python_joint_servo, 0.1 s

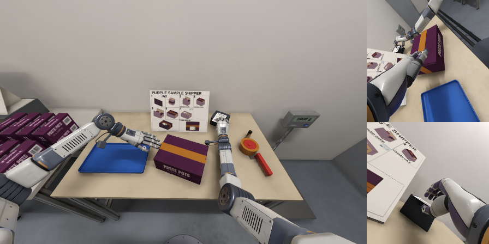R joints 31 -8 25 47 144 -26 -164, 775 -248 84, 88 -8 -47, 47 -4 88, 23, tips 15 29 124, 21 67 125, 4 67 125, -13 67 122, -28 68 109. L joints 44 54 -49 96 96 -72 -57, 501 228 146, 0 -1 -100, -8 100 -1, 29, tips 56 -104 74, 26 -143 97, 5 -153 102, -18 -145 97, -40 -123 85. Torso joints 751. Base. Head 0 43. Camera 133 0 688, 73 0 -68, 0 -100 0
right.servo_j([0.533, -0.142, 0.429, 0.824, 2.513, -0.456, -2.865])
right.gripper.move(0.023)
right.move_thumb(0.015, 0.029, 0.124)
right.move_index(0.021, 0.067, 0.125)
right.move_middle(0.004, 0.067, 0.125)
right.move_ring(-0.013, 0.067, 0.122)
right.move_little(-0.028, 0.068, 0.109)
left.servo_j([0.774, 0.936, -0.859, 1.679, 1.674, -1.258, -0.992])
left.gripper.move(0.029)
left.move_thumb(0.056, -0.104, 0.074)
left.move_index(0.026, -0.143, 0.097)
left.move_middle(0.005, -0.153, 0.102)
left.move_ring(-0.018, -0.145, 0.097)
left.move_little(-0.040, -0.123, 0.085)
torso.move(0.751)
base.move(0.000, 0.000, 0.000)
head.move(0.000, 0.749)

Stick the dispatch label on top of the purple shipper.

right.servo_j([0.602, -0.107, 0.416, 0.691, 2.607, -0.494, -2.952])
right.move_thumb(0.015, 0.028, 0.124)
right.move_index(0.021, 0.068, 0.125)
right.move_middle(0.003, 0.067, 0.125)
left.servo_j([0.774, 0.937, -0.858, 1.680, 1.675, -1.258, -0.991])
left.move_middle(0.004, -0.152, 0.102)
left.move_ring(-0.018, -0.144, 0.097)
left.move_little(-0.040, -0.122, 0.086)
torso.move(0.750)
head.move(0.002, 0.749)
